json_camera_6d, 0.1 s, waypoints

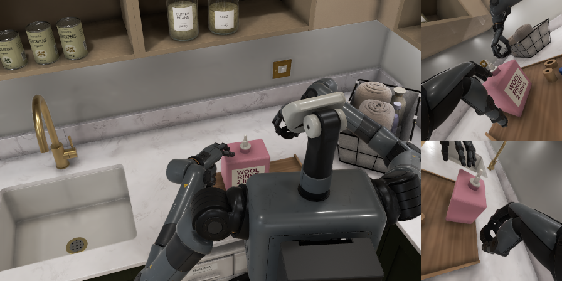R 283 -32 1626, 2 77 63, -95 -18 26, 43, tips 16 16 124, 26 74 125, 6 76 125, -13 42 57. L 35 91 1509, 32 41 85, -48 85 -23, 96, tips 17 13 122, 29 -106 123, 6 -107 125, -18 -107 121. Camera 2108, -3 -78 -63
{"right": {"position": [0.283, -0.032, 1.626], "rotation": [-0.315, 0.607, -0.730, -0.949, -0.183, 0.257], "gripper": 0.043, "thumb": [0.016, 0.016, 0.124], "index": [0.026, 0.074, 0.125], "middle": [0.006, 0.076, 0.125], "ring": [-0.013, 0.042, 0.057]}, "left": {"position": [0.035, 0.091, 1.509], "rotation": [0.816, 0.339, -0.468, -0.482, 0.846, -0.227], "gripper": 0.096, "thumb": [0.017, 0.013, 0.122], "index": [0.029, -0.106, 0.123], "middle": [0.006, -0.107, 0.125], "ring": [-0.018, -0.107, 0.121]}}

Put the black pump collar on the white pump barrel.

{"right": {"position": [0.228, -0.049, 1.575], "rotation": [0.181, 0.612, -0.769, -0.983, 0.129, -0.129], "gripper": 0.029, "thumb": [0.021, 0.058, 0.109], "index": [0.024, 0.051, 0.118], "middle": [0.006, 0.054, 0.117], "ring": [-0.013, 0.041, 0.057]}, "left": {"position": [0.035, 0.093, 1.511], "rotation": [0.811, 0.338, -0.477, -0.486, 0.844, -0.228], "gripper": 0.096, "thumb": [0.017, 0.013, 0.122], "index": [0.029, -0.106, 0.124], "middle": [0.006, -0.107, 0.125], "ring": [-0.018, -0.107, 0.121]}}
